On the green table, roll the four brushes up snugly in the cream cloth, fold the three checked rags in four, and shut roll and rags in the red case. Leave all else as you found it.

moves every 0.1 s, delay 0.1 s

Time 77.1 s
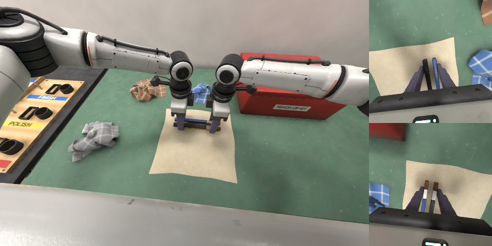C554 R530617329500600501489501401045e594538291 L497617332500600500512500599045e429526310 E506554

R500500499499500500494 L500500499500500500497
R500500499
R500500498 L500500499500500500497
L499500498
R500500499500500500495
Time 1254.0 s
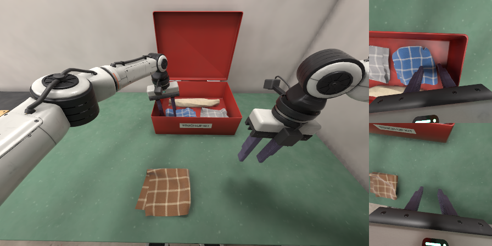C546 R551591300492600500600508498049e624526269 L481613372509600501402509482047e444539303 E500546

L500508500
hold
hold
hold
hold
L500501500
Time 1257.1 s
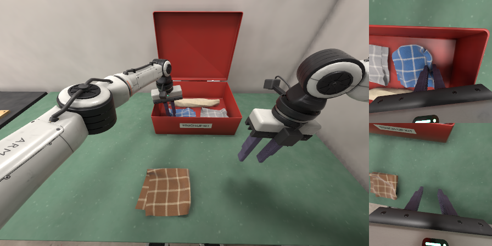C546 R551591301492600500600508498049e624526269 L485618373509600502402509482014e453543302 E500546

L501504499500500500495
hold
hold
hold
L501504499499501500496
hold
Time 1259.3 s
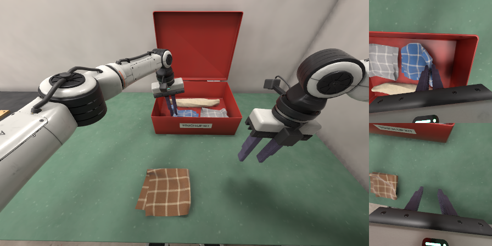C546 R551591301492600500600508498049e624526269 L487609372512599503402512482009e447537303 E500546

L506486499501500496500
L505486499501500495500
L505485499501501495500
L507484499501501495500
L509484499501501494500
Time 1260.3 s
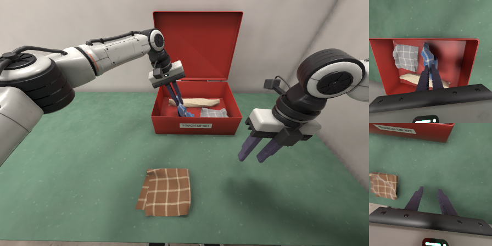C546 R551591301492600500600508498049e624526269 L496591371532595508406532486009e434529302 E500546

L510483498501501493500
L511483498502501493500
L512482499502501493500
L512482499501501494500
L513481498501501493500
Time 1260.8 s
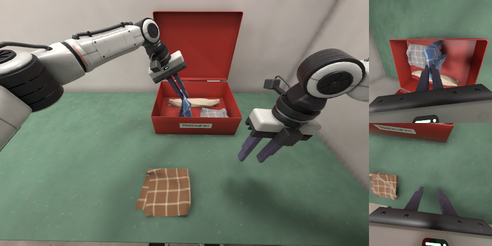C546 R551591301492600500600508498049e624526269 L502582370544589510411544489009e430528302 E500546

L513481498502501493500
L512481499502501493500
L512482498501501493500
L512484498501501494500
L508490499501500496500
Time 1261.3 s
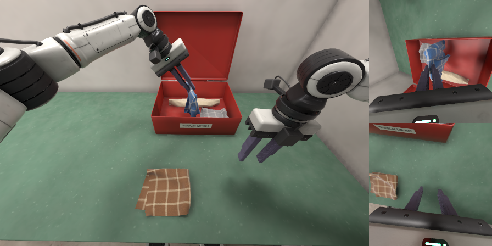C546 R551591301492600500600508498049e624526269 L509571369555583511417556492009e428527301 E500546

L503496500
hold
hold
hold
hold
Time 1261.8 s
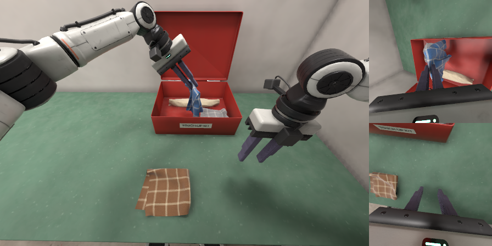C546 R551591301492600500600508498049e624526269 L511569369558581512419559492009e428527301 E500546

hold
hold
hold
hold
hold
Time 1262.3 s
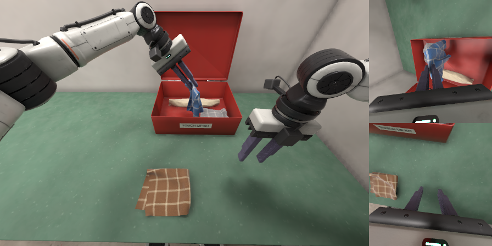C546 R551591301492600500600508498049e624526269 L510569369558581512419559492009e428527301 E500546

hold
hold
hold
hold
hold
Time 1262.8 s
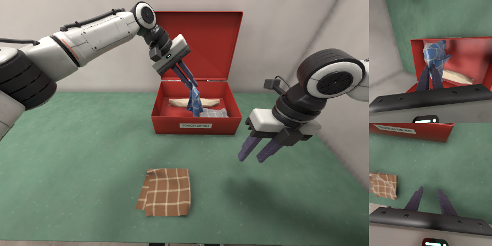C546 R551591301492600500600508498049e624526269 L510569369558581512419559492009e428527301 E500546

hold
hold
hold
hold
L510501500501501499500e506497501
L520501501503501499500
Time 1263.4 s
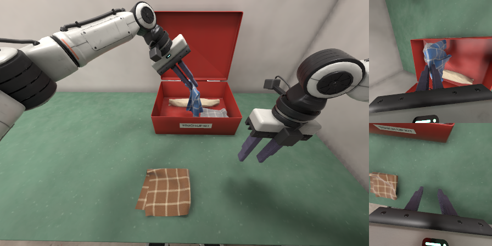C546 R551591301492600500600508498049e624526269 L511569369558581512419559492009e428527301 E500546

L524501502504501499500
L522502501504501498504
L522502502504501497500
L523501502504501498500
L523501501504502498500
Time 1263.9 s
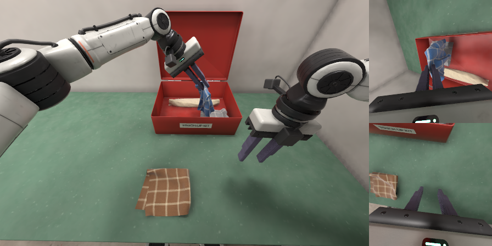C546 R551591301492600500600508498049e625526269 L524570370561578516421562499009e434528302 E500546

L522502501504502498500
L519505501503501499500
L517508500503501499500
L515509499503501499500
L515509499503502499500
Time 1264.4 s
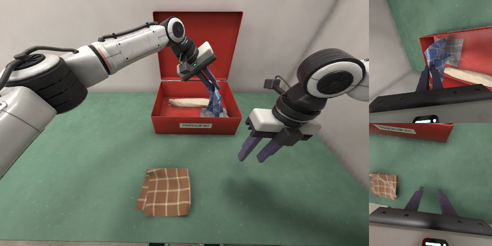C546 R551591301492600500600508498049e624526269 L534573370563575519423563505009e441530303 E500546

L515509499502502499500
L513510499502501499500e508503501
L503511500502501501500
L493511501501501502500
L489512501500501502500
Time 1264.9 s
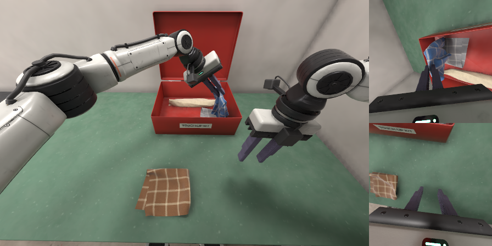C546 R551591301492600500600508498049e624526269 L539578370563575520423563509009e444533303 E500546

L488512501499501502500
L487509502499500502500
L486506502499500502500
L486505502499500503500
L486504503499500503500
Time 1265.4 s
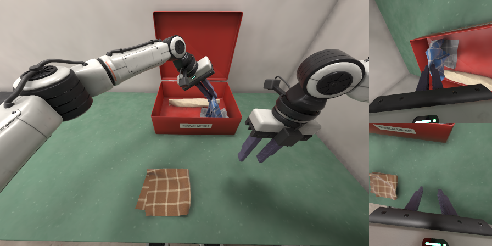C546 R551591300492600500600508498049e624526269 L532583371561577518421560509009e441535303 E500546

L486504503500500503500
L486504503500500502500
L486504503499500502500
L485505503499500502500
L486505503499500502500
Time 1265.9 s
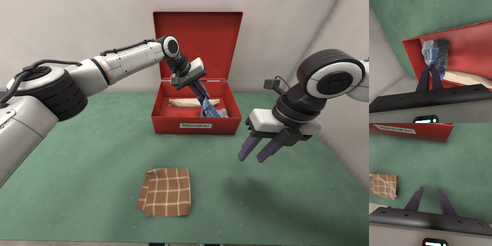C546 R551591301492600500600508498049e624526269 L524586372557580517418557508009e438535303 E500546

L486506503500501503500
L486506503500501503500e496497499
L486506503499500502500
L485505503499500502500
L486506503499500502500
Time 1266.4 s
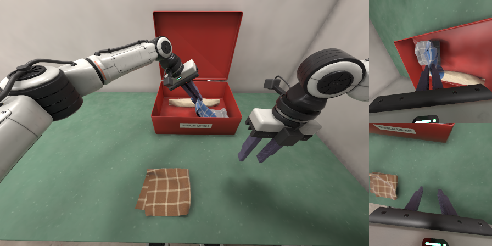C546 R551591301492600500600508498049e624526269 L517589374554583516416553508009e436535303 E500546

L486506503499500503500
L486506503
L486506503500500503500
L486507502500500503500
L486506501499500503500
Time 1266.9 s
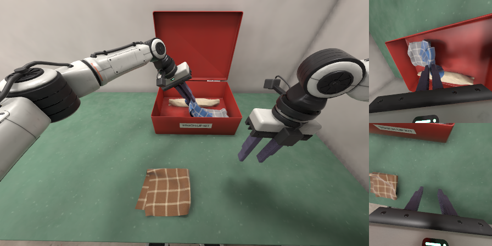C546 R551591301492600500600508498049e624526269 L509592375550585515413549508009e434536303 E500546

L485507501499500503500
L486507502500500503500
L486507502500500503500
L486507502499500503500
L486506502499500503500
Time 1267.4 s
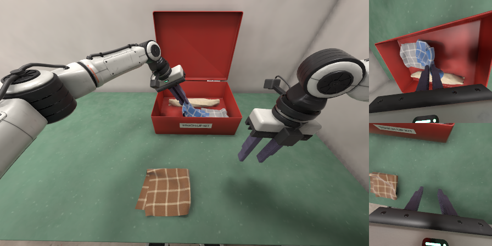C546 R551591301492600500600508498049e624526269 L501596376545588514411544508009e432536302 E500546

L492503501
hold
L500500500
hold
hold
L504493499500500499500
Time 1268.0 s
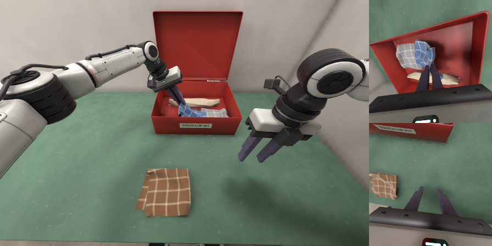C546 R551591301492600500600508498049e624526269 L498597377543589514410543507009e431537302 E500546

L507486498501500498500
L507483497e498489500
L507484497501501499500
L508484498501501499500
L508484497501501498500
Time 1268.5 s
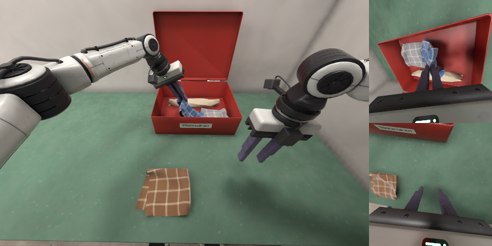C546 R551591301492600500600508498049e624526269 L501590376545588515411544508009e430533302 E500546

L507483497501500498500
L506483498501500498500
L505481497502500499500
L503479497
L501477497502500499500
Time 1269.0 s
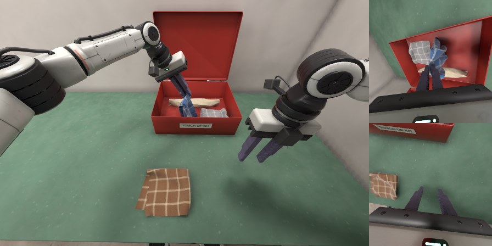C546 R551591300492600500600508498049e624526269 L505581374548586517412546510009e429530302 E500546

L501478497
L501477498502501499500e498486498
L502477497
L501477497501500500500
L501478497502500500500
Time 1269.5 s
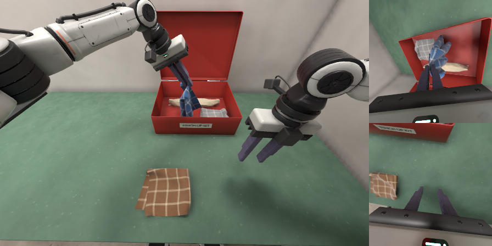C546 R551591300492600500600508498049e624526269 L505568373549585519413547512009e428523301 E500546

L499480495
L495481494501500499500
L494481494
L494481494
L494481493
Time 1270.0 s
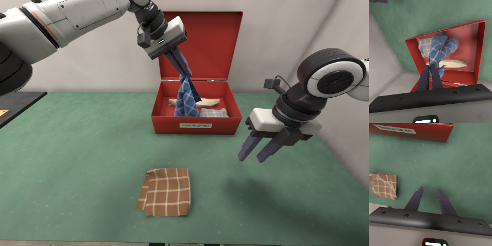C546 R551591301492600500600508498049e624526269 L504557370549584521413548513009e425518299 E500546

L494482493
L494482493500501499500
L495482493e493490495
L495482493
L494482493
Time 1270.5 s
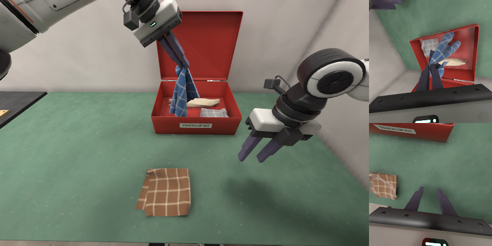C546 R551591301492600500600508498049e624526269 L501547366550584521414549514009e421514297 E500546

L490488487
L485493481
L482496479498501500500
L483497479
L484497479498501500500
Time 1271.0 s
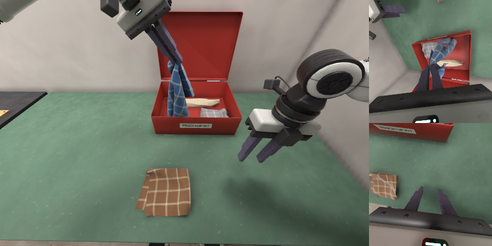C546 R551591301492600500600508498049e625527269 L494541358550584521414549514009e413511293 E500546

L483496478498501500500
L483496478497501500500e480498488
L483497479
L484501482498501500500
L485504484497501500500
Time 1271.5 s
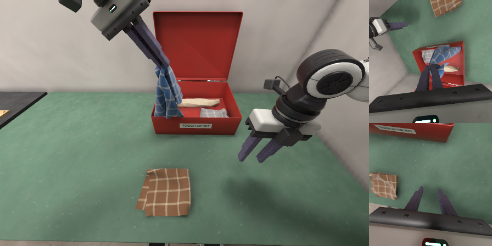C546 R551591301492600500600508498049e624527269 L485539347551584517414549513009e401511287 E500546

L486506485
L486506485498500501500
L486506485498500500500
L486506485497501500500
L486505484
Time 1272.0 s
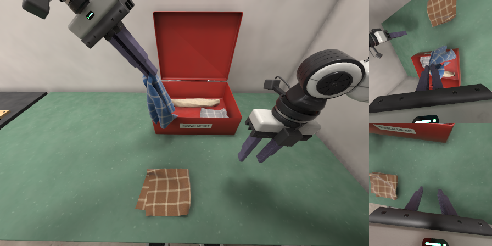C546 R551591301492600500600508498049e624527269 L477542338551585514414550512009e392514282 E500546

L486505484498501500500
L485505485498501500500
L486507486497501500500
L488511489e489504489
L489514492498500500500
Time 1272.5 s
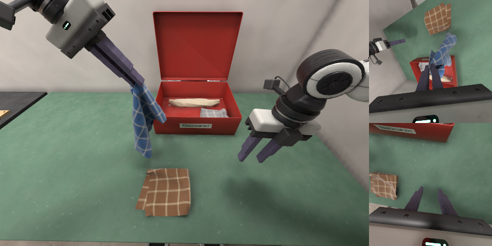C546 R551591301492600500600508498049e624527269 L469545330551585510414550511009e385518276 E500546

L489515493
L489516494498500499500
L489516494
L490516494
L490516494499500500500
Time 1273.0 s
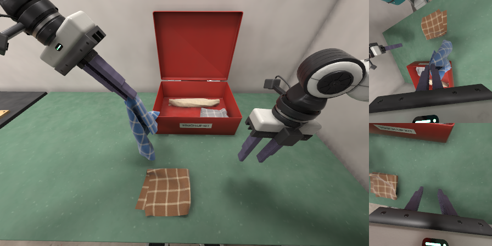C546 R551591301492600500600508498049e624526269 L463554326552585507415552510009e379522270 E500546

L489515494498500499500
L489516493498500499500
L490514494
L494509496499500500500
hold
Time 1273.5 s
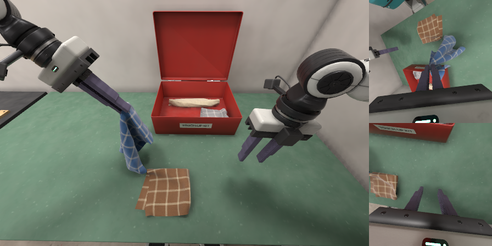C546 R551591301492600500600508498049e625526269 L458562322553584506415553508009e374527265 E500546

hold
hold
hold
hold
hold
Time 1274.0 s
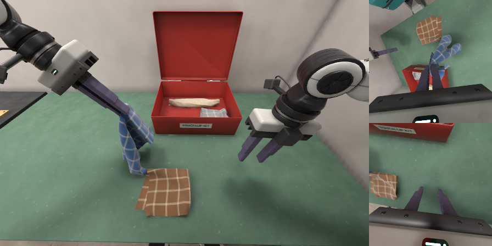C546 R551591301492600500600508498049e624526269 L457563322553585505415553508009e374527264 E500546

hold
hold
hold
hold
hold
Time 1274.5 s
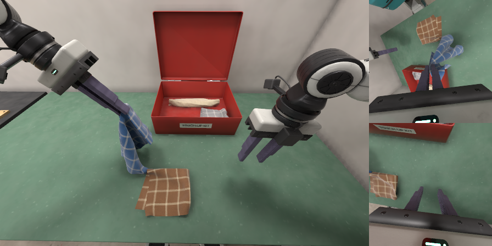C546 R551591301492600500600508498049e624526269 L457563322553585505415553508009e374527264 E500546

hold
hold
hold
hold
hold
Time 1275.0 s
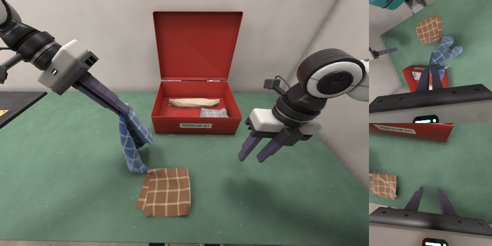C546 R551591301492600500600508498049e624526269 L457563322553585505415553508009e374527264 E500546

hold
hold
hold
hold
hold
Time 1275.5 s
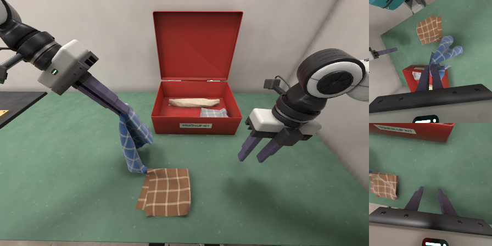C546 R551591301492600500600508498049e624526269 L457563322553585505415553508009e374527264 E500546

hold
R497497501498505500500 L496495501501502500500
R494493502496510500500 L493490503501503501500
R492491502495512499500 L491488504501503501500
R492492502495512499500 L491489503501504501500
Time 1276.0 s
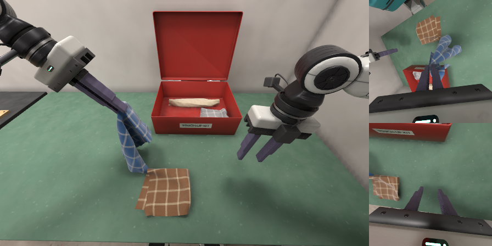C546 R549589301492600498599508491049e623526271 L456561323553585505415552511009e374527265 E500546

R492492502495511500500 L492488502501504501500
R492492502495511500497 L492488502501503501500
R492492502495512499497 L492489503502503501500
R492492502495512499500 L492489503502504501500
R492492502495511500500 L495489502502508501500e504492504
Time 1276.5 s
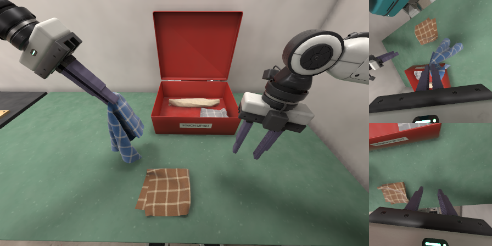C546 R545585302492599490595505468049e618523276 L451554324552586503415551517009e375525265 E500546

R492492502495511500500 L498489501502511501500
R492492502495512500500 L499490500502512501500
R491492502495512500500 L499490501503513501500
R490494502495511503500e497497502 L499490501503513501500
R488496501495510506500e501500499 L499490500503513501500
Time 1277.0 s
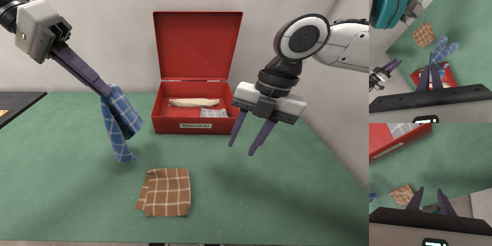C546 R540581303489598482585500447046e614521280 L449549325550586497420548536009e378522269 E500546

R488496501495510507500e503503498 L499490500503513501500
R487496501495511507497 L499490501503512501500
R487496501495511507500 L499490501503512501500
R487496500495510507500 L499491501503513501500
R488496501495510507500 L500493500503513500500
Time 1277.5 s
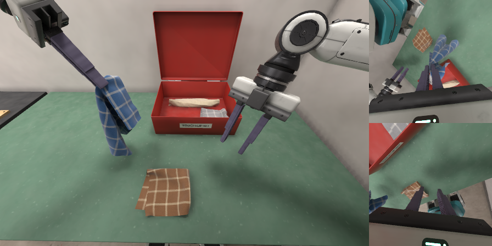C546 R533578304473594477572503431043e615522280 L449543325547588490431544557009e383519275 E500546

R487496501494511507500 L502496499502513500500
R487496501494511507500 L502497499502513499500
R488495501495510507500 L502498499502512499500
R487495502495510507500 L502498499502512499500
R487496502495511507497 L502497499503513500500
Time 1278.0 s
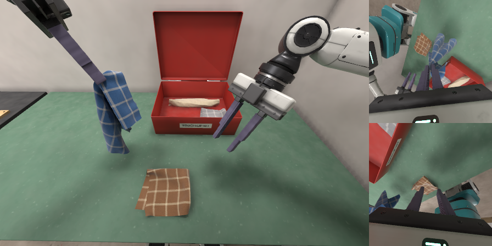C546 R527576304457586474557504418043e617525278 L449540325545588482447542574009e388518279 E500546

R488496502494511507500 L502497499503513500500e508494505
R488495501495510507500e505502495 L502497499502513499500e507490502
R487495502495510507500 L501497499502513499500
R487495502495510507500 L502497499503512499500e507491503
R486497501496510509500 L502498499503512500500
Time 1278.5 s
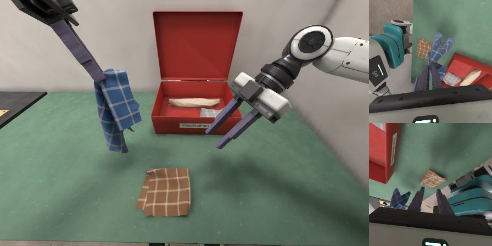C546 R519573305441577476539501408040e619528276 L450539324540588476468539587008e392515282 E500546

R485499501499509510500 L502497499502513500500e509491503
R484500501500509510500 L502498499502512499500e507490502
R483499501500509510500 L502499499502510499500e506490501
R484499501499509510500 L501500499501509499500e506491500
R485499501499509510497 L501500499501510499500e506491500
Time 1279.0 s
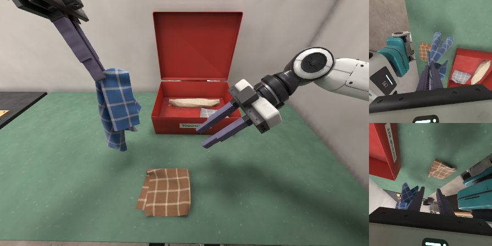C546 R511573306425565485521503402040e623532272 L451538324535589471489535593008e396510283 E500546

R484499501499509510500 L502500499501510499500e506491500
R484499501500509510500 L502500499502510499500e507490500
R485499501500509510500 L501500500502509499500e506491499
R485500501500508510500 L502500499501509499500e507491500
R485500502499509510500 L502500499501510499504e508490500
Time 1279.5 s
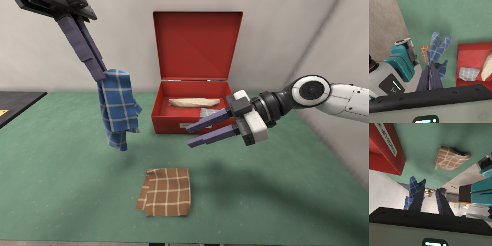C546 R502572306413549499504504400037e625537269 L452538323531589467508533594008e399505283 E500546

R485500502499509510500 L502500499502510499500e507491500
R485499501500509510500 L502500499502510499500e508491500
R485499501500509510500 L501500499501510499500e509491500
R486498502499509510500 L501500500501510499500e509491500
R487498501499508509500 L501500500501509499500
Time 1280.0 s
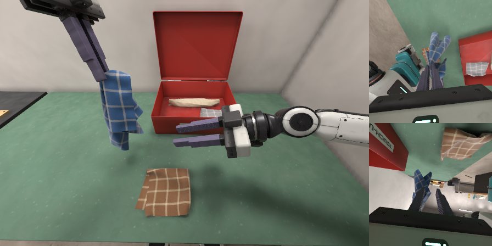C546 R494572307406532514486502401037e625540269 L453538323526589463526530592008e404500283 E500546

R492499500500505506500 L501500499501505500504e505495500
hold
L500499500500500500504
hold
hold
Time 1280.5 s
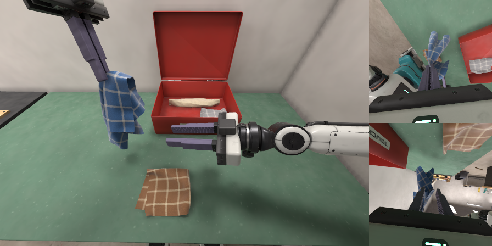C546 R490571307405524521478500402037e624539271 L453538322523589462534529589002e406498283 E500546

hold
hold
hold
hold
hold
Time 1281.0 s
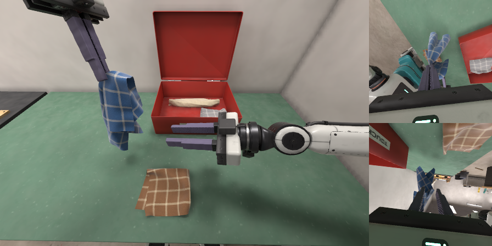C546 R490571307405524521478500402037e624539271 L453538322523589462534529589002e406498283 E500546

hold
hold
hold
hold
hold
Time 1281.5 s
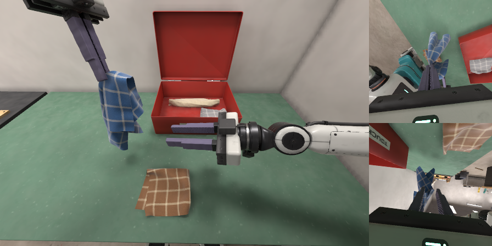C546 R490571308405524521478500402037e624539271 L453538322523589462534529589002e406498283 E500546

hold
hold
hold
hold
hold
hold
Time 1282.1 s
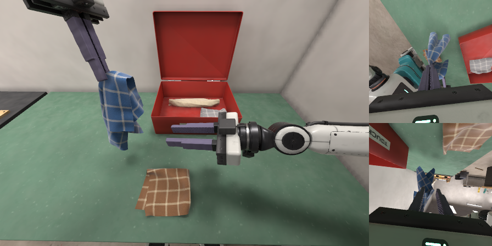C546 R490571307405524521478500402037e624539271 L453538322523589462534529589002e406498283 E500546

hold
hold
hold
R492499501498497502496
R485497503495494505495
R483497504494494506500
